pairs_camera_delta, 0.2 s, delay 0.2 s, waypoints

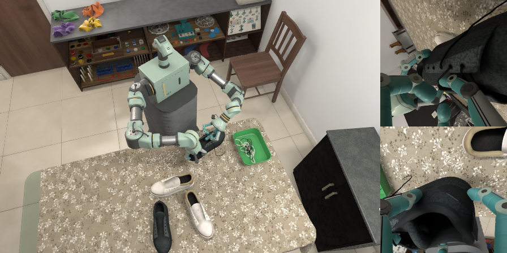R 30 154 1453, 13 38 92, -95 -21 22, 88, tips 0 -46 146, 42 25 146, -53 29 146. L 101 72 1465, -63 74 23, 44 9 89, 10, tips 0 1 146, 16 -10 109, -17 -9 108. Base. Camera 1564, -1 -52 -85

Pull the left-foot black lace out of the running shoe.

R: position x=+0 y=-1 z=-1 rotation rx=+0.1 ry=+0.8 rz=-0.2 grip=-14 thumb thumb_x=-1 thumb_y=+24 thumb_z=-6 index index_x=-25 index_y=-11 index_z=-6 middle middle_x=+38 middle_y=-23 middle_z=-8 | L: position x=-2 y=-9 z=-18 rotation rx=-14.5 ry=-14.6 rz=+8.1 grip=+1 thumb thumb_x=+0 thumb_y=-1 thumb_z=+0 index index_x=+0 index_y=+0 index_z=+0 middle middle_x=+0 middle_y=+0 middle_z=+0 | base forward=+0 left=-1 turn_left=+0.0
